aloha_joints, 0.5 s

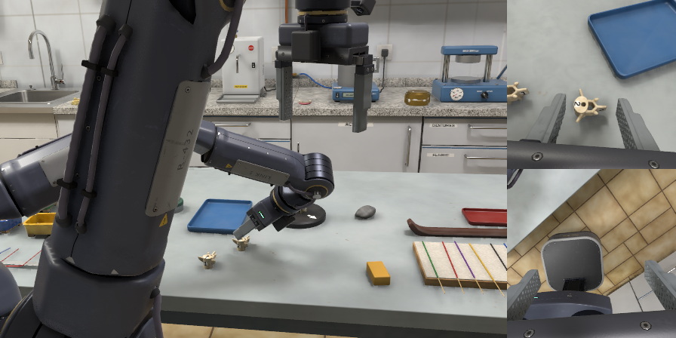R joints -28 16 -10 72 -16 98 17, 443 -184 365, 0 0 -100, 0 -100 0, 110. L joints -21 81 6 41 119 -101 134, 598 108 51, -7 73 -68, 99 10 0, 53. Torso joints 525. Camera -86 -553 506, 69 65 -32, 68 -74 -3
[-0.365, 1.406, 0.098, 0.720, 2.076, -1.757, 2.333, 0.48, -0.483, 0.285, -0.174, 1.258, -0.287, 1.708, 0.289, 1.00, 0.525]

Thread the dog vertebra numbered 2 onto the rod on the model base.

[-0.328, 1.429, 0.096, 0.759, 2.067, -1.696, 2.368, 0.12, -0.483, 0.284, -0.174, 1.258, -0.287, 1.708, 0.289, 1.00, 0.525]
